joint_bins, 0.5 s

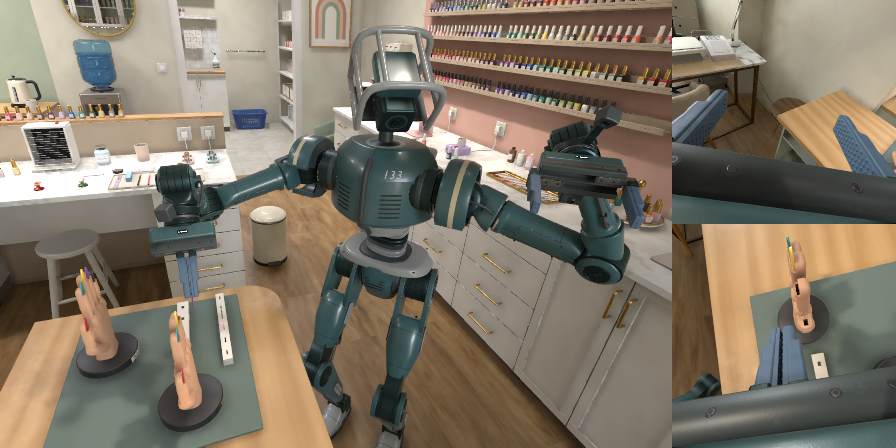R joints 71 35 -43 90 -106 87 -4, 585 -145 222, 40 45 -80, 74 -67 0, 1. L joints 18 75 46 131 -110 88 30, 378 423 444, 97 11 -23, 10 -99 -2, 110. Torso joints 383. Base. Camera 957 333 652, -79 -40 -46, -47 88 3

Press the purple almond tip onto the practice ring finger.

152 114 127 92 131 136 114 0 128 128 128 128 128 128 128 255 128 128 128 128
